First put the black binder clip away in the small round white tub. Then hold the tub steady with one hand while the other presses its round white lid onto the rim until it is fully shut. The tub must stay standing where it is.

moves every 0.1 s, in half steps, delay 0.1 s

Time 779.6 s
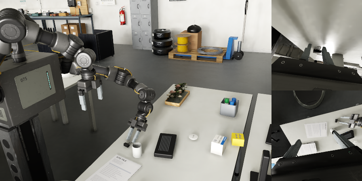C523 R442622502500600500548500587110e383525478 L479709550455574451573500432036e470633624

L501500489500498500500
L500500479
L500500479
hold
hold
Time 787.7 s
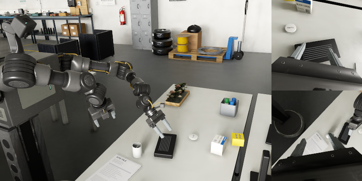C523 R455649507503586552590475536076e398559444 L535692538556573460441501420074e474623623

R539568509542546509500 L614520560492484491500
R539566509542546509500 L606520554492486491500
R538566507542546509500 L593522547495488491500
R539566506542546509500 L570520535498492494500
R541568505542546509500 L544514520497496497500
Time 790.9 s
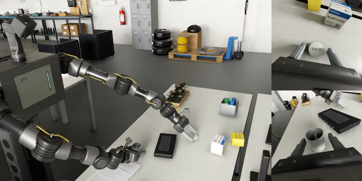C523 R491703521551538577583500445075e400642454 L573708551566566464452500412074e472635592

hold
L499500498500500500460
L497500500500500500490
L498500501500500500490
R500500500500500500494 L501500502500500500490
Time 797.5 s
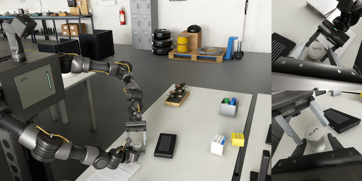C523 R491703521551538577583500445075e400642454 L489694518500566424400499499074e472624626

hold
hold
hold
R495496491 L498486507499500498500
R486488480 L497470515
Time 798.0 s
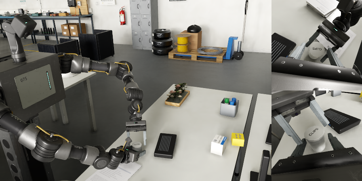C523 R490703521551538577583500445075e400642454 L489694518501566425400499499074e473624626

R477476464 L498446528
R470466452 L497430534499500498500
R466458448 L497422534
R466454451 L496428529
R471452457 L498446520498500501500
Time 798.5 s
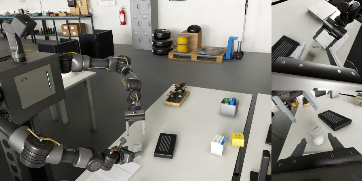C523 R484696512552538577583500444075e396637441 L489679525502565424400501498074e471617635

R476456460 L500466513
R482468470 L500486506
R489480481
R494492492
hold
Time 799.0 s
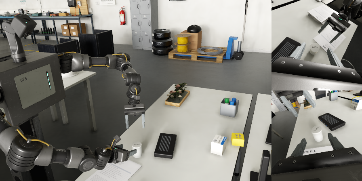C523 R479688504551538577583500444075e391630428 L489673527501564424400500498074e470612639

hold
hold
hold
hold
hold
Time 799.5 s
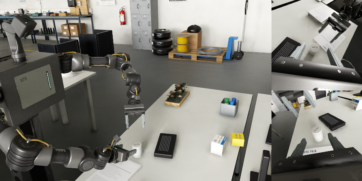C523 R479688504551538577583500445075e391630428 L489673527501564423400500498074e470612638

hold
hold
hold
hold
hold
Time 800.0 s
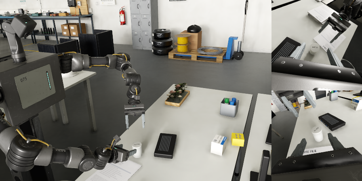C523 R479688504551538577583500445075e391630428 L489673527501564423400500498074e470612638

done
